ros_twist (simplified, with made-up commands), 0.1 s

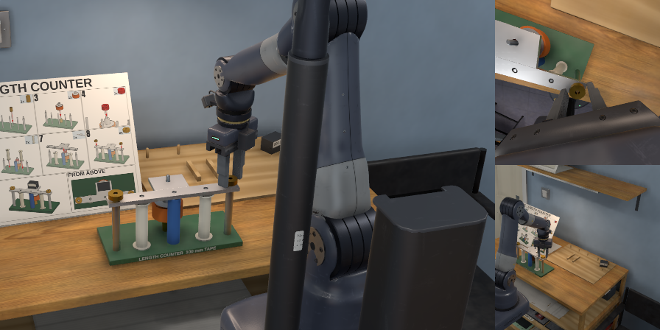R 429 64 1009, -1 0 -100, 57 -82 0, 38. Base. Camera -951 588 1805, 82 -33 -46, -35 -94 6

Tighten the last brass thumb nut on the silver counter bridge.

twist: {linear: {x: -0.007, y: 0.000, z: 0.003}, angular: {x: 0.08, y: 0.04, z: 1.94}}
gripper: {position: 0.038}
cmd_vel: {linear: {x: 0.000, y: 0.000}, angular: {z: 0.00}}
